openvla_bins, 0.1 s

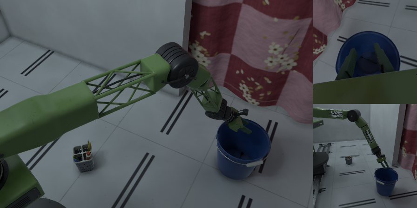R 463 121 1571, 76 42 49, 7 70 -71, 48. Base. Camera 1615, 0 -67 -74

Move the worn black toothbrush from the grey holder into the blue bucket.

127 126 126 127 127 129 117 128 128 128
